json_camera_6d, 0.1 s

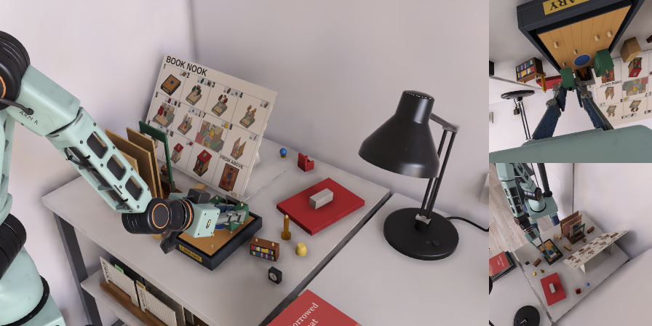R -28 114 1130, 53 7 84, -78 -34 52, 21. Base. Camera 817, -3 -82 -57
{"arm": {"position": [-0.028, 0.114, 1.130], "rotation": [-0.320, 0.939, 0.128, -0.782, -0.338, 0.523], "gripper": 0.021}, "base": [0.000, 0.000, 0.000]}

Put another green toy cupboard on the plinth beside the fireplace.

{"arm": {"position": [-0.027, 0.118, 1.131], "rotation": [-0.319, 0.939, 0.129, -0.783, -0.338, 0.523], "gripper": 0.000}, "base": [0.000, 0.000, 0.000]}
